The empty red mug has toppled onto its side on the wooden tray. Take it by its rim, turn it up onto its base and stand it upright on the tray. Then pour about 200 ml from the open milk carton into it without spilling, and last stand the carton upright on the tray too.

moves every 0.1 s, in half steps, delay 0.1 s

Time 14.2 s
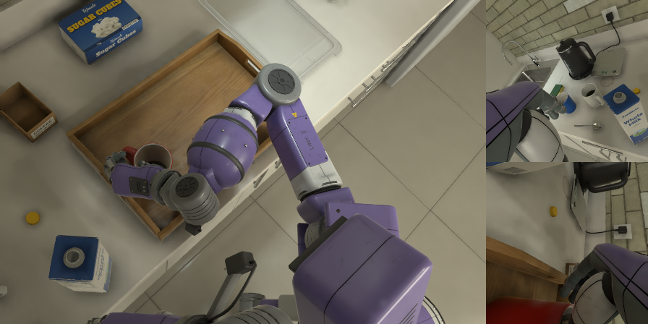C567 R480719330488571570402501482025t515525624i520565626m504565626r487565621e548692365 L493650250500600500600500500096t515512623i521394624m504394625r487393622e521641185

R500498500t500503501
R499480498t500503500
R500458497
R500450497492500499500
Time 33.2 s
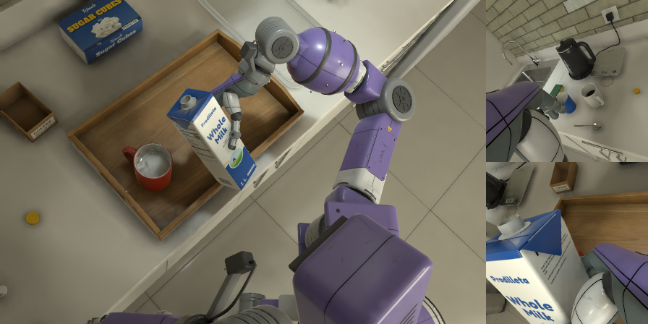C567 R521698341494545411426558534062t515510625i520586625m503586625r488586622e611692363 L493650250500600500600500500096t515512623i521394624m504394625r487393622e520641185

R495516546520506533500
R494516542520504533500
R494518539517504533500e522532486
R494520536517506533500e524538485
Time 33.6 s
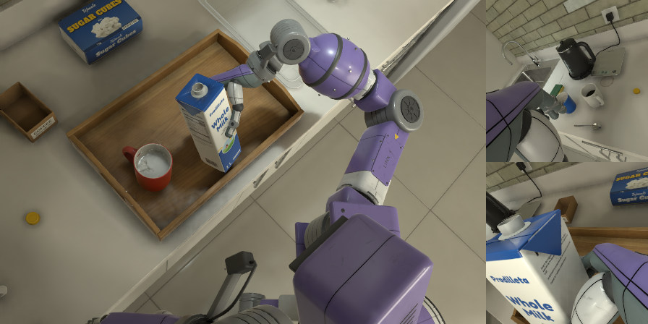C567 R519702350479554418416533543062t515510625i520586625m503586625r488586622e617697359 L493650250500600500600500500096t515512623i521394624m504394625r487393622e520641185

R496520535517506533500
R498518528518504530500
R498518523516504528500
R499522517513504521500
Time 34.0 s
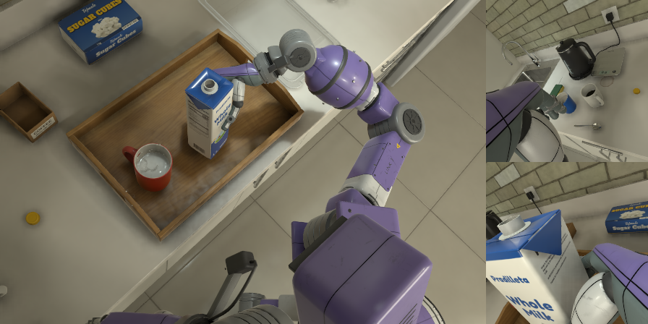C567 R517706357464557426413508549062t515509625i520586625m503586625r488586622e622705356 L493650250500600500600500500096t515512623i521394624m504394625r487393622e521641185

R499524514508502512500
R498516510
hold
R500500500500500500500
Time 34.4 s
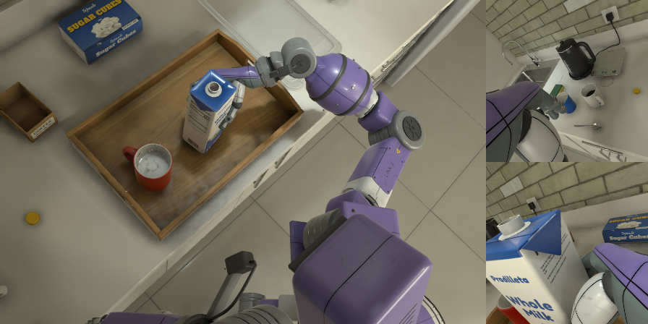C567 R517710359460558428413502550062t515509625i520586625m503586625r488586622e623708354 L493650250500600500600500500096t515512623i521394624m504394625r487393622e521641185

hold
hold
hold
hold
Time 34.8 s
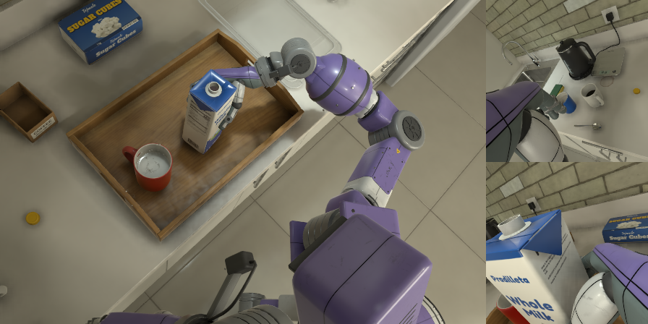C567 R517710359460558429413502550062t515509625i520586625m503586625r488586622e623708354 L493650250500600500600500500096t515512623i521394624m504394625r487393622e521641185

R499502498500500497500
R496504498
R494504500502500496500
R496504501500500494500
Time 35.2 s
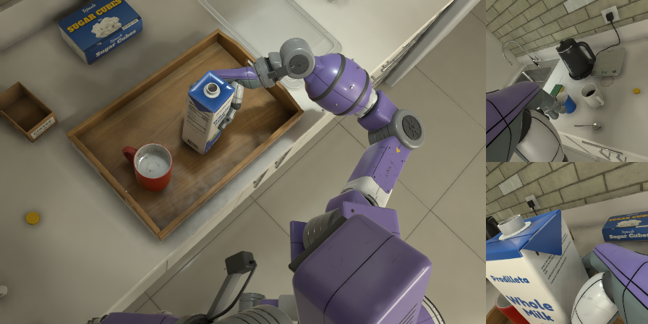C567 R516711358461559429413503550062t515509625i520586625m503586625r488586622e622707355 L493650250500600500600500500096t515512623i521394624m504394625r487393622e521641185

R497506500
R499510498
R500512500
R500498500
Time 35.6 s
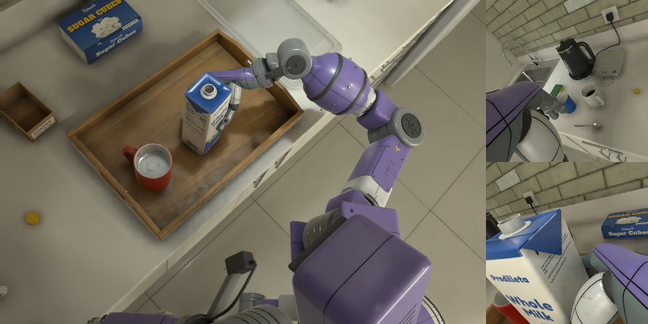C567 R516712359462559429413505550062t517509625i521586625m504586625r488585622e622707355 L493650250500600500600500500096t515512623i521394624m504394625r487393622e521641185

hold
hold
hold
Rt499522497m501492499
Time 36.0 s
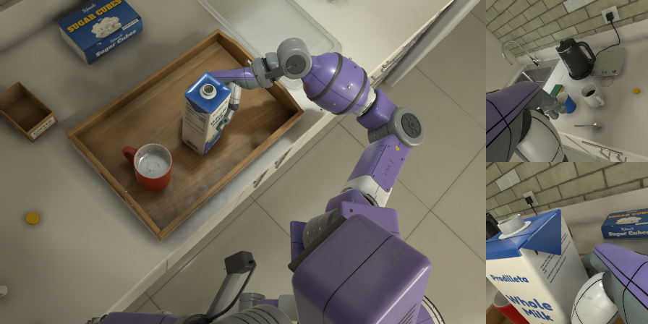C567 R516712358463559429413505550062t516509625i520586625m503586625r488585622e622706355 L493650250500600500600500500096t515512623i521394624m504394625r487393622e520641185

hold
R500500500t499518498i500489500m501493499r500498500
Rt500508500i500496500m500497500r500499500
Rt501500500i500501500m499500500r500501500
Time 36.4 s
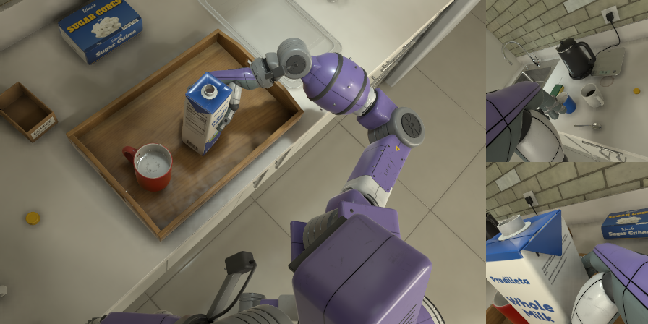C567 R516712358463559429413505550062t515509625i521586625m504586625r488586622e622706355 L493650250500600500600500500096t515512623i521394624m504394625r487393622e521641185

Rt501499500i500501500m499501500r500501500
Rt501499500i500502500m500502500r500502500
Rt501499500i500502500m500502500r500503500
Rt501496500i500505500m500505500r500505500
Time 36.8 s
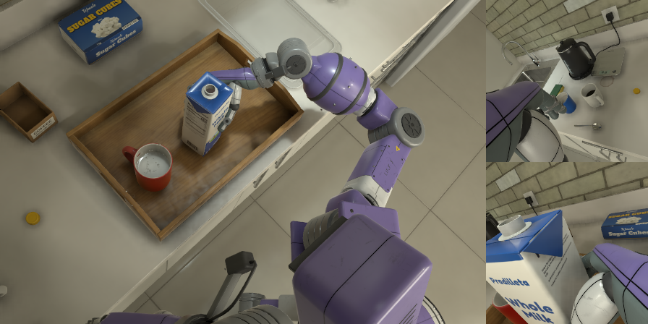C567 R516712358462559429413505550068t516506624i521588625m503588626r488588622e622706355 L493650250500600500600500500096t515512623i521394624m504394625r487393622e521641185

Rt500490500i500509500m500509500r500509500
Rt499488500i500509500m501509500r500510500
Rt499493500
hold
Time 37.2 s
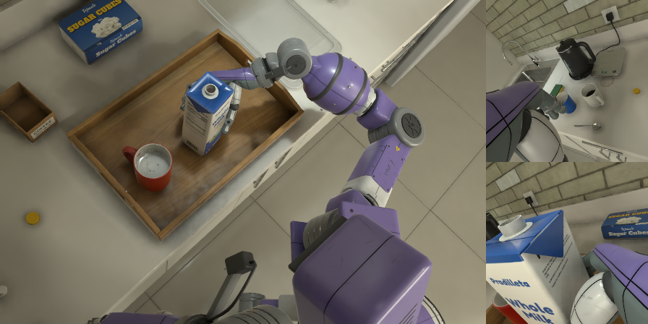C567 R516712358462559429413505550089t515494625i521598625m504598626r488598622e622706355 L493650250500600500600500500096t515512623i521394624m504394625r487393622e520641185

hold
Ri500501500m500501500
R506490510t500499500
R514476525t500498500i500501500m500502500r500502500
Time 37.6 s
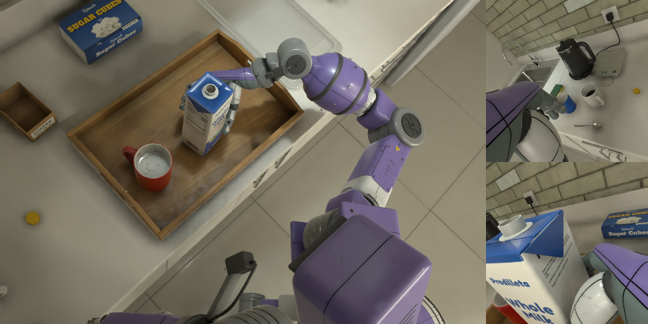C567 R516711359462559429413505550089t515495625i521599625m504599626r488599622e622706355 L493650250500600500600500500096t515512623i521394624m504394625r487393622e520641185

R521458540
R526444552t500498500i500502501m500503500r500503500
R527434556
R528426557i500502500
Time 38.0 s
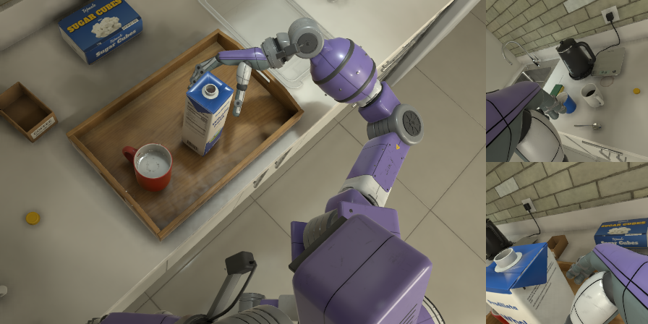C567 R521701369462559429413505550094t515492624i521601625m504601626r487602622e620703357 L493650250500600500600500500096t515512623i521394624m504394625r487393622e520641185

R527426553
R525432547t500499500m500501500e467482517
R518444537e472484516 Le500500500
R512460526
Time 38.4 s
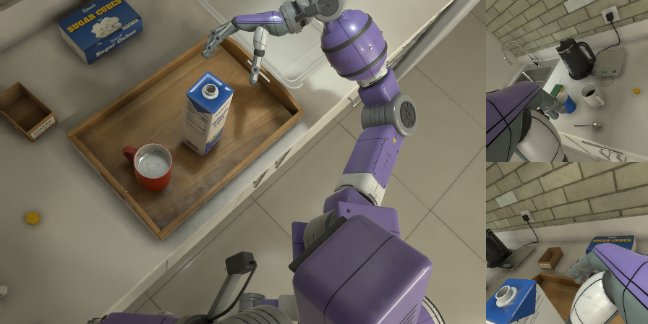C567 R527687379462559429413505550096t515491624i521602625m504602626r487602622e614699361 L493650250500600500600500500096t515512623i521394624m504394625r487393622e520641185

R507476515
R502490506
hold
hold
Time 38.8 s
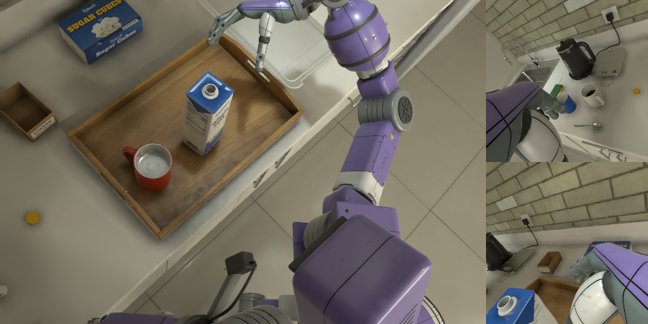C567 R528683381462559429413505550096t515491624i521602625m504602626r487602622e612697362 L493650250500600500600500500096t515512623i521394624m504394625r487393622e520641185

hold
hold
hold
hold
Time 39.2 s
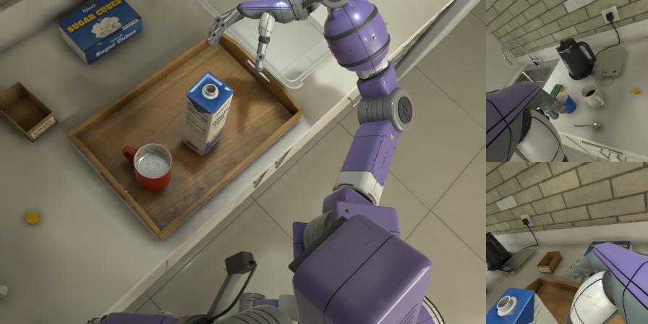C567 R528683381463559429413505550096t515491624i521602625m504602626r487602622e612697362 L493650250500600500600500500096t515512623i521394624m504394625r487393622e520641185

hold
hold
hold
hold
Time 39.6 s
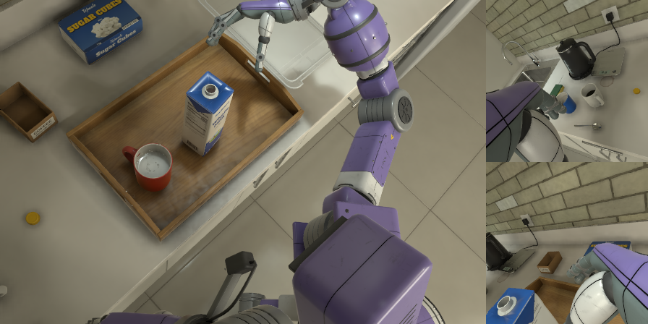C567 R528683381463559429413505550096t515491624i521602625m504602626r487602622e612697362 L493650250500600500600500500096t515512623i521394624m504394625r487393622e520641185

hold
hold
hold
hold
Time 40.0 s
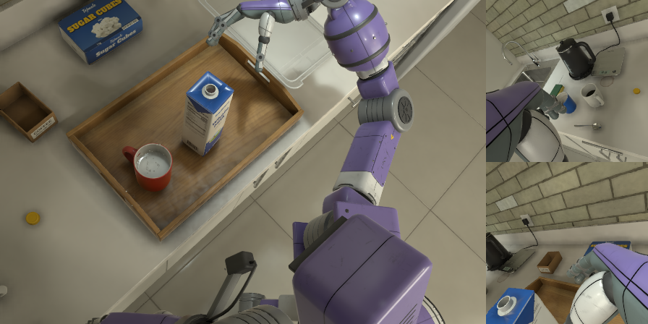C567 R528683381462559429413505550096t515491624i521602625m504602626r487602622e612697362 L493650250500600500600500500096t515512623i521394624m504394625r487393622e520641185

hold
hold
hold
hold
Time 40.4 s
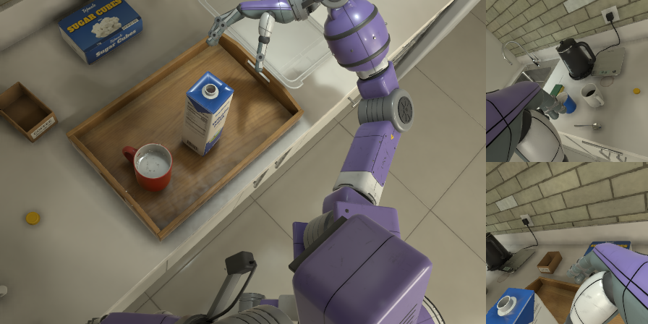C567 R528683381462559429413505550096t515491624i521602625m504602626r487602622e612697362 L493650250500600500600500500096t515512623i521394624m504394625r487393622e520641185

done
